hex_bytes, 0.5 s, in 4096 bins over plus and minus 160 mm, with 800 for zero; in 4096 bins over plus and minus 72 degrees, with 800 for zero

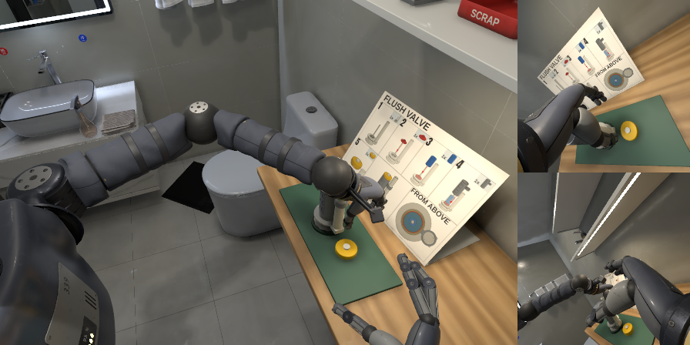R 133 470 249, -40 5 92, 82 -43 38, 96, tips 15 -12 123, 21 106 124, 4 106 125, -13 107 122, -28 104 102. L 199 638 518, -1 100 7, -84 3 -54, 69, tips 15 -5 124, 24 -89 125, 6 -88 125, -10 -40 66, -21 -39 60. Camera 819, -5 68 73, 100 7 0

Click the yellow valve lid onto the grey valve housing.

8008008008008008000008008008008008008008008008008008008008008008007F987CC607EA69B8AD48A800800800800800800800800800800800800800800800
